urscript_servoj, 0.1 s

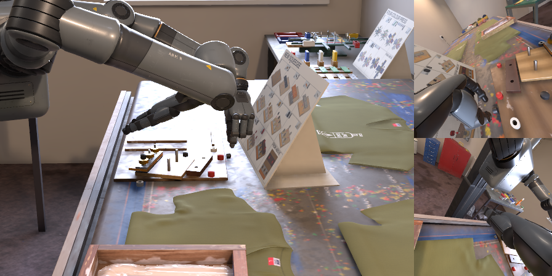R joints 64 117 -88 112 -41 84 55, 321 -350 191, -2 4 -100, -50 86 5, 28, tips 58 103 74, 33 143 96, 6 153 101, -22 145 97. L joints 84 26 -121 37 -8 62 86, 638 33 52, -10 4 -99, 5 100 3, 10, tips 17 -28 124, 25 -65 125, 6 -44 75, -13 -40 67. Torso joints 695. Base. Camera -84 -1615 657, 35 88 -32, 93 -37 0
servoj([1.1237, 2.0383, -1.5434, 1.9596, -0.7110, 1.4615, 0.9572]) # right
rq_move(180) # right
set_thumb([0.058, 0.103, 0.074]) # right
set_index([0.033, 0.143, 0.096]) # right
set_middle([0.006, 0.153, 0.101]) # right
set_ring([-0.022, 0.145, 0.097]) # right
servoj([1.4635, 0.4510, -2.1150, 0.6528, -0.1446, 1.0900, 1.4998]) # left
rq_move(229) # left
set_thumb([0.017, -0.028, 0.124]) # left
set_index([0.025, -0.065, 0.125]) # left
set_middle([0.006, -0.044, 0.075]) # left
set_ring([-0.013, -0.040, 0.067]) # left
set_torso([0.695])
set_base([0.000, 0.000, 0.0000])

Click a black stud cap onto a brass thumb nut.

rq_move(179) # right
set_thumb([0.059, 0.103, 0.074]) # right
set_middle([0.006, 0.154, 0.101]) # right
servoj([1.4575, 0.4502, -2.1142, 0.6519, -0.1446, 1.0875, 1.4962]) # left
set_ring([-0.013, -0.041, 0.067]) # left
